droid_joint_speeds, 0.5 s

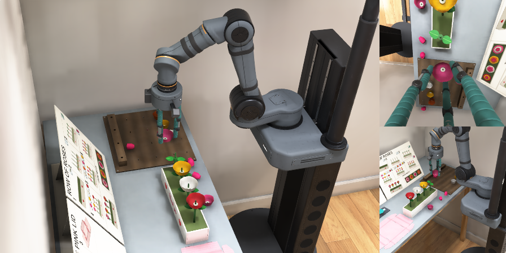R joints -11 21 5 122 -17 61 16, 480 -18 160, 0 -1 -100, 66 75 -1, 52. Torso joints 715. Base. Camera 821 1331 1332, -23 -74 -63, -96 27 5

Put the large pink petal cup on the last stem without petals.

[-0.23, -0.08, -0.18, -0.05, -0.09, 0.29, 0.21, 0.63, 0.000, 0.000, 0.000, 0.000]
